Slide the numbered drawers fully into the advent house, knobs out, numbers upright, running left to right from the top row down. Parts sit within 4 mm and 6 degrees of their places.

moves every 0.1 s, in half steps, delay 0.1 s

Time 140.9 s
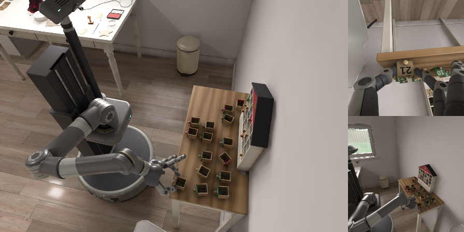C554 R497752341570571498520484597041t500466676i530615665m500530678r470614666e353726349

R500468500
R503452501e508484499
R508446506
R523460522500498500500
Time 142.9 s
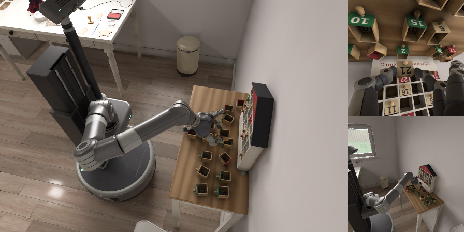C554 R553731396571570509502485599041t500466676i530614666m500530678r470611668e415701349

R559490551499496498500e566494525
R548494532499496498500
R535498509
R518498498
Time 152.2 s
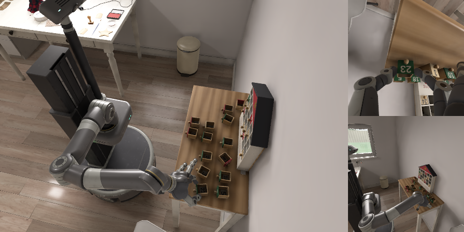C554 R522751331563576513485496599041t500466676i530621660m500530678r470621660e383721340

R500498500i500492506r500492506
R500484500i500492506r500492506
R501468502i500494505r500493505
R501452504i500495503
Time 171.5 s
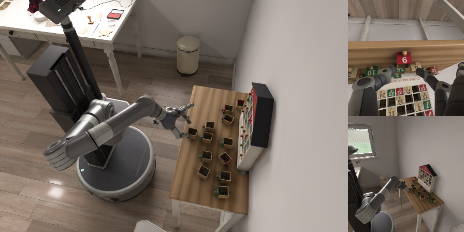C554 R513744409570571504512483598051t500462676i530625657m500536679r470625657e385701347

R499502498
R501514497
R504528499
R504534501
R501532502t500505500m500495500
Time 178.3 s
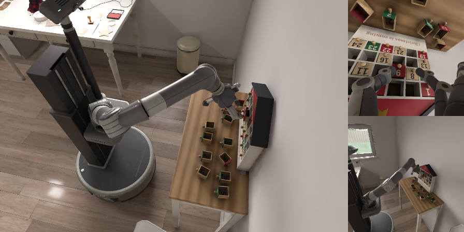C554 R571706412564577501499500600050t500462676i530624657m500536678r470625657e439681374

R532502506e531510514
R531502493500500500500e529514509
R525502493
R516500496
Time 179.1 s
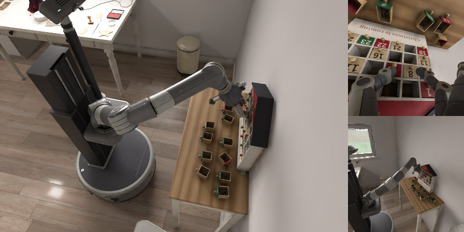C554 R578706413564577501499500600050t500462676i530624657m500536678r470625657e446682378

R450520497503502497500
R439540490506504498500e443510448
R432556482508506497500e437520442
R429564479508506497500e430524440
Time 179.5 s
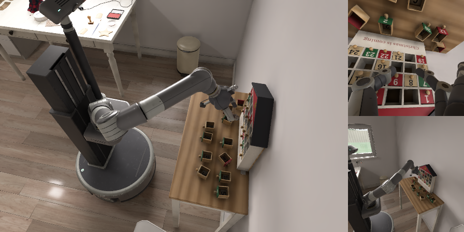C554 R567713412566575501502497600050t500462676i530624657m500536678r470625657e437682371

R426566478508506497500
R427568480510506499500
R427568480510506499500
R426568478508506497500e429538455
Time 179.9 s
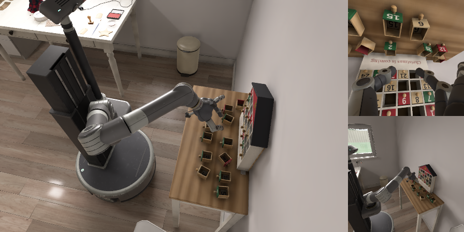C554 R550728407568573502507491599050t500462676i530624657m500536678r470625657e420688358

R429566479508506497500
R434562481508506497500
R450546486506506498500
R469528492504504501500
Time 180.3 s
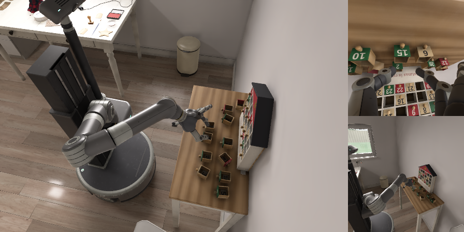C554 R535742403571571503511485598050t500462676i530624657m500536678r470625657e404696350

R486514497
hold
hold
hold
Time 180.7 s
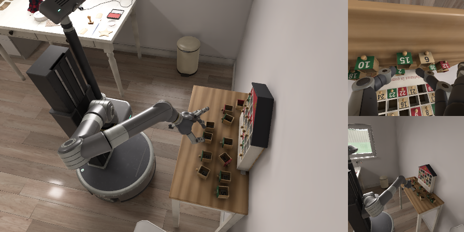C554 R532744402570571503512484598050t500462676i530624657m500536678r470625657e399698348

R499500498
R499502498
R503514501
R505528502
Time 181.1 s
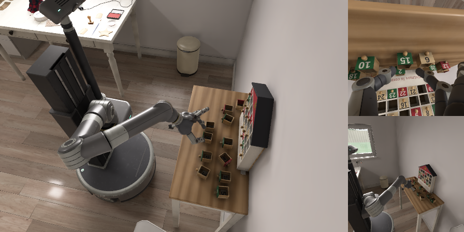C554 R532745402570571503512484598050t500462676i530624657m500536678r470625657e399698348

R504534501e507518491
R499530498t500504500m500495500
R500520500t500505500m500494500
hold
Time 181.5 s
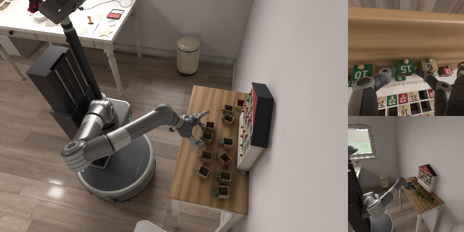C554 R533752402570571503512484598047t500464676i530624657m500534678r470625657e401701347

R500502500t500505500m500494500
Rt500501500i500499501m500496499r500499501
Rt500502499i500494505m500494498r500494505
Ri500493506r500493506
Rt500504499i500492506m500493498r500492506
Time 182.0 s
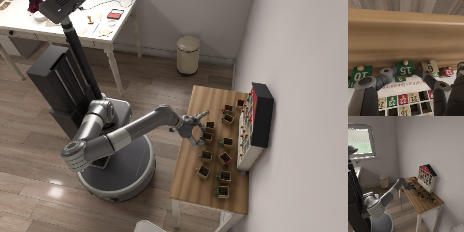C554 R533752402570571503512484598042t500466676i530623658m500531678r470623658e401701347

Ri500492506m500494499r500492506
R500498500i500492505r500493505
R500486500i500493505r500493505
R500472500
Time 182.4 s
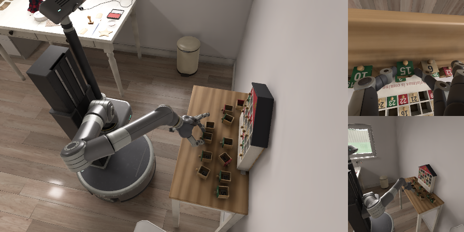C554 R533752402570571503512484598041t500466676i530613666m500530678r470614666e401701347

R503454501
R509440501
R527440505499496498500
R550446508499494498500e541490509
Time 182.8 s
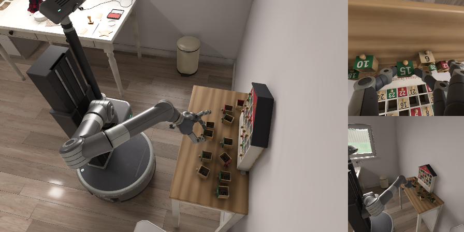C554 R534742402570571503512484598041t500466676i530609669m500530678r470609669e401697349

R565450511497492499500e560492513
R572448512497492497500e564488518
R575446513499492496500e564488519
R575444513499492496500e563490522
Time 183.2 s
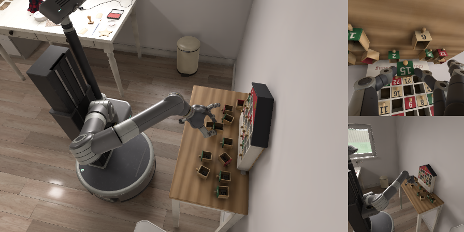C554 R547731404571570506507485599041t500466676i530609669m500530678r470609669e413694352

R572450510498492494500e562492525
R567456508498494494500e555496523
R552472503499496496500
R535488498
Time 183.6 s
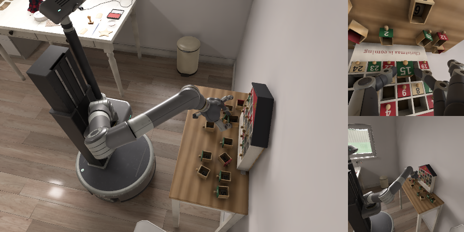C554 R563719407572569510500486599041t500466676i530609669m500530678r470609669e427692357

R518496498
hold
hold
hold
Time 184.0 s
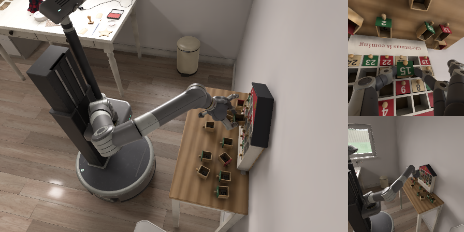C554 R568718407572568510499486599041t500466676i530609669m500530678r470609669e431692359

hold
R501498497501500502500
R506498494501498504500m500495499
R512498492i500501499r500501499
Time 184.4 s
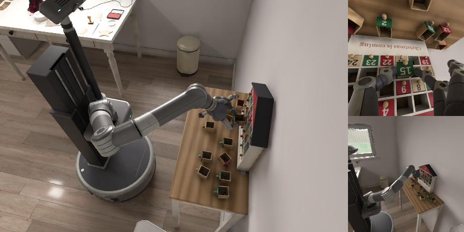C554 R568718406572569510499486599041t500466676i530609669m500530678r470609669e431692359

R516500490t500503500i500502499r500502499
R520500497500508500500i500503498m500496499r500503498
R525500504500516500500
R525500506499516498500i500502498r500502499
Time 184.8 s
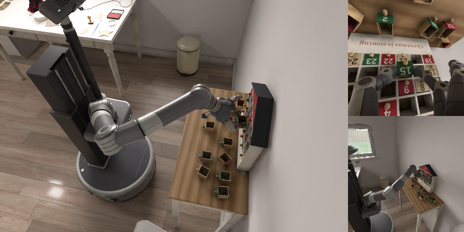C554 R573718405571570508503485599041t500466676i530611668m500530678r470611668e434692361

R523502498499512498500r500502499
R516500498500508500500i500502499r500501499
R511498500i500502499r500502498
R506500500
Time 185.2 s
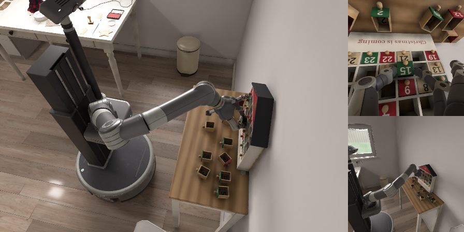C554 R577718405572569502511485598041t500466676i530613666m500530678r470613667e438689365

Rr500501499
R500500500
hold
Rt500502499m500497499
Rt500501500m500499500
Rt500499500m500501500
Rt500498500m500502500
Rt500496500m500503500
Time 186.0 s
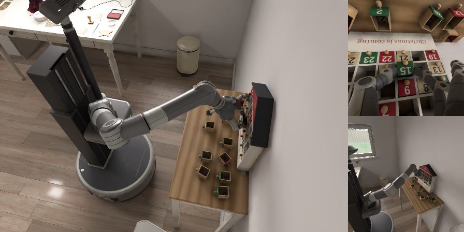C554 R578718405572569502511485598042t500466676i530614666m500531678r470614665e439689366

Rt500495500m500504500
Rm500503500
Rt500496500
R499500498
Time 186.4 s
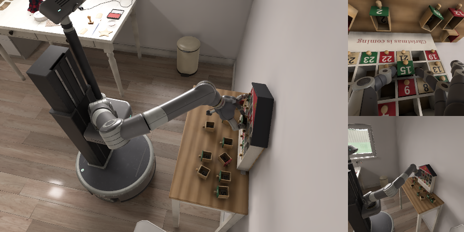C554 R578718405572569502511485598050t500462676i530614666m500535678r470614665e439689366

R493500498497496503500t500497500
R484498502492492507500e498496501
R474496503484486510500t500501500i500504497m500501500r500504497
R469498507481484513500t500502500i500507494r500507495
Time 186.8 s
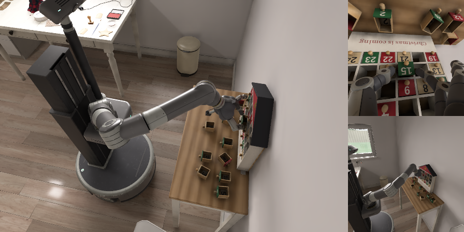C554 R576718405570571502508489599053t500459676i530614666m500536678r470614665e438689366

R477496519487488511500i500508493r500508494
R489498529492492507500i500507494r500507495
R500500536
R510500539i500503498r500502498
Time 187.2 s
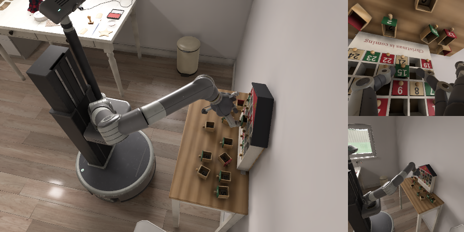C554 R571717409565576501499499600052t500461676i530621659m500536678r470622659e438685369

R523500524r500501499
R531500504r500503497e530510513
R530502496500500500500e529514509
R526504495
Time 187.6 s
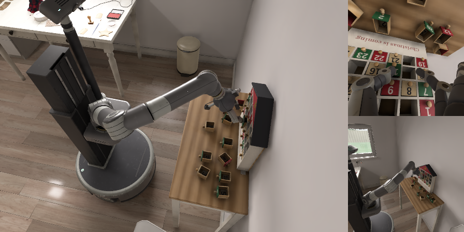C554 R575717414564577501499500600052t500461676i530625657m500536678r470622659e443685373

R516502496
hold
hold
R488500502
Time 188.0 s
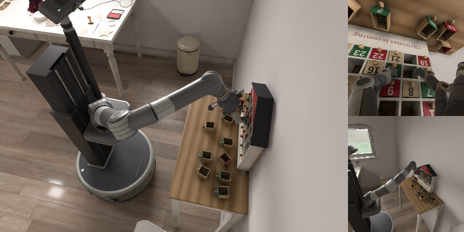C554 R578718413564577501499500600051t500462676i530625657m500536678r470622659e446686374

R472504504
R448518508
R431536510502500499500e447500464
R423546511e443508459
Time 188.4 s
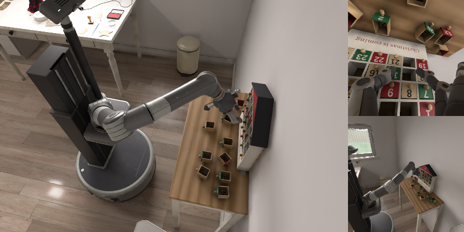C554 R572720414564576501499500600051t500462676i530624657m500536678r470622659e440684371

R422552509503500501500e443508461
R419556512505502502500e443508465
R421556511e444510469
R423554511503500501500e447512470
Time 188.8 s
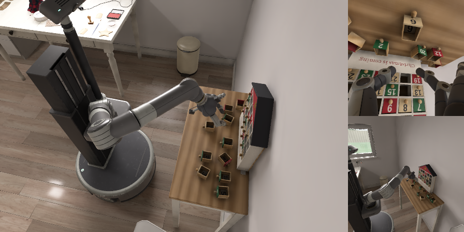C554 R555731417565576502500498600051t500462676i530624657m500536678r470622659e427686362

R429550509503500501500e453512475
R447536506503502501500e466510482
R467524503
R484512504
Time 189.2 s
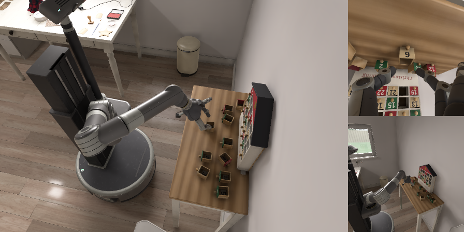C554 R539742419565576502501496600051t500462676i530624657m500536678r470622659e416688357

hold
hold
hold
R502514499
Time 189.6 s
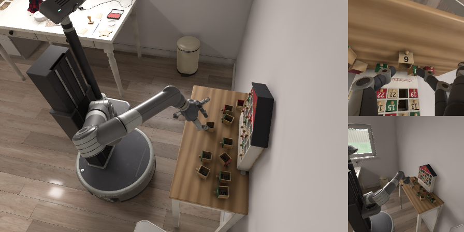C554 R537743419565576502501496600051t500462676i530624657m500536678r470622659e415688356

R504528499
R504534501
R501532502t500504500m500495500r500502498
R498520501t500505500m500494500
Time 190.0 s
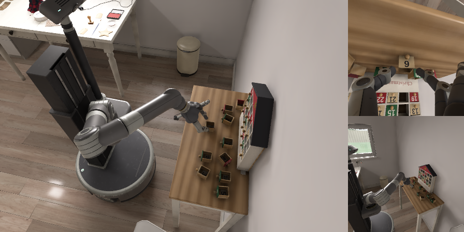C554 R538748419564576502501496600051t500462676i530624657m500536678r470622659e416690356

R499508498
Rt500505500m500494500r500503497
R501500502t500501500m500499500
Rt500502499i500498502m500495498r500502498
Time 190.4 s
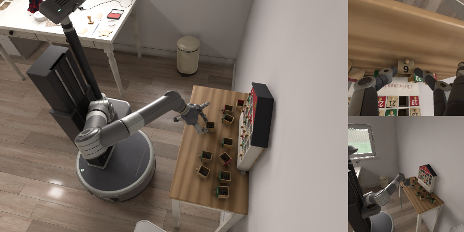C554 R538751419565576502501496600042t500466676i530624657m500531679r470621660e417690355

Rt500503499i500495504m500494498r500499501
Rt500504499i500494505m500493498r500497502
Ri500494505r500497502
R500496500i500492506r500497502
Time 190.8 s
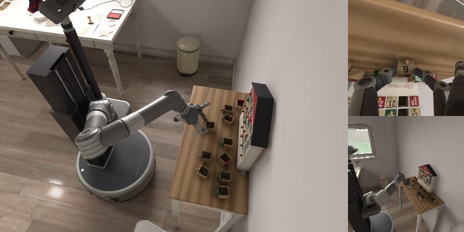C554 R538751419565576502501496600041t500466676i530620661m500530678r470619662e417690356

R500482500m500495499r500494504
R499466498r500493505
R502448493i500496503r500493505e493490505
R505434485e491492503
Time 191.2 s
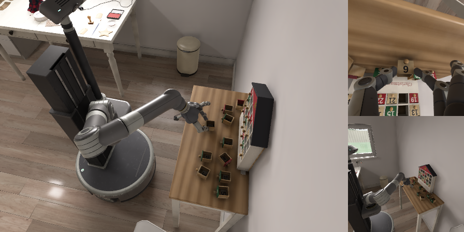C554 R538747419565576502501496600041t500466676i530613666m500530678r470613666e416689356

R514430463
R522434443
R526434431499500498500
R529432426
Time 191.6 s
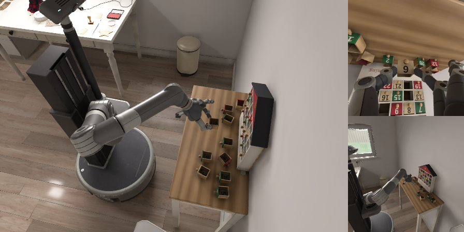C554 R541732411564576502501496600041t500466676i530610669m500530678r470609669e413687357

R528432424499500498500e501506496
R529432426
R529432426501500497500
R529432428499500496500
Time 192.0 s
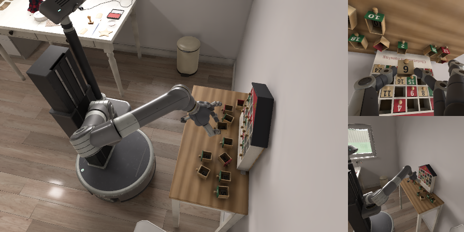C554 R547717395565576503501496600041t500466676i530610669m500530678r470609669e413688356

R529432426499500496500
R527434429
R526438431499500498500e530496513
R528446443
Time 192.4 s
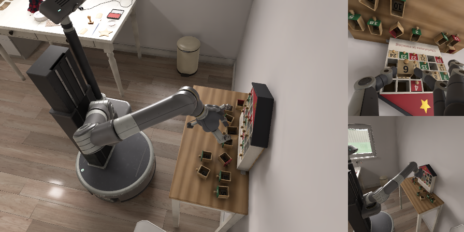C554 R553702378566575503500496600041t500466676i530610669m500530678r470609669e417686359

R530468459
R529484479
R516494492
R504498499
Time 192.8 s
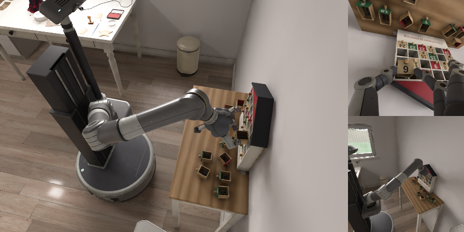C554 R560694369566575504499495600041t500466676i530610669m500530678r470609669e425685362

hold
R501500502499500498500
hold
hold
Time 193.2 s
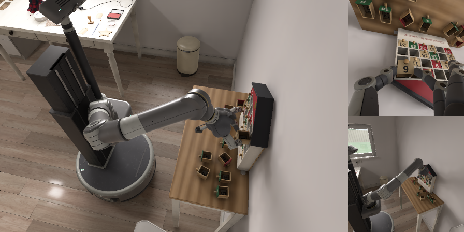C554 R560693369567574503499496600041t500466676i530610669m500530678r470609669e425685362

R503500497
R507502495499502498500i500501499m500496499
R512502492r500501499
R516500490t500503499r500502499
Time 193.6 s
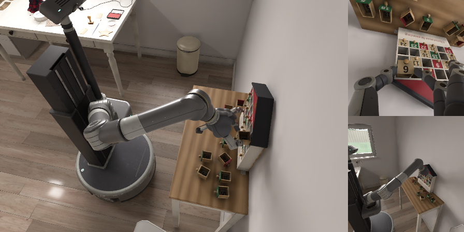C554 R561694368568574503500496600041t500466676i530610669m500530678r470609669e425685362

R520500497500508500500i500501499r500503498
R524500502500514500500i500502499
R523500505498514501500r500502498
R520502501498514501500i500502499
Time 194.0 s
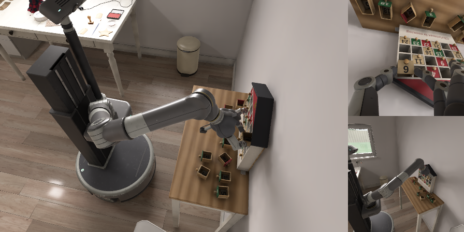C554 R566694367568574499505496600041t500466675i530611667m500530678r470611667e429684365

R517500500i500501499
R513500500500504500500t500502500i500502498r500502499
hold
Ri500501499
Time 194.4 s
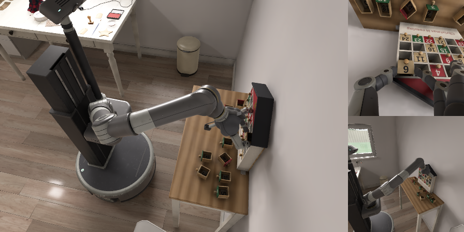C554 R569694367567574494512497599041t500466675i530613666m500530678r470613666e433683368

hold
hold
Rm500497500
Rt500501500m500499500
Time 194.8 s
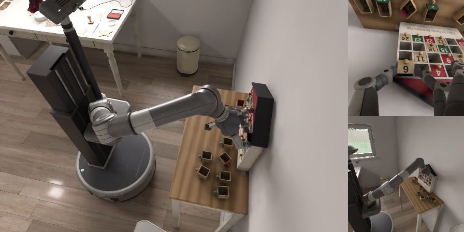C554 R570694367567574494512497599041t500466676i530614665m500530678r470614665e433683368

Rt500499500m500501500
Rt500497500m500502500
Rt500496500m500503500
Rt500496500m500503500
Rt500498500i500504497m500504500r500504497
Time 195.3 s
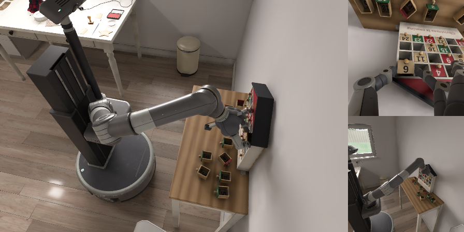C554 R569694367567574494512497599045t500464676i530614665m500532678r470614665e433683368

Ri500507495r500507494
Ri500508494r500508493
R490500501500494500500i500506495r500507495
R477502502499490503500i500503497e486506486
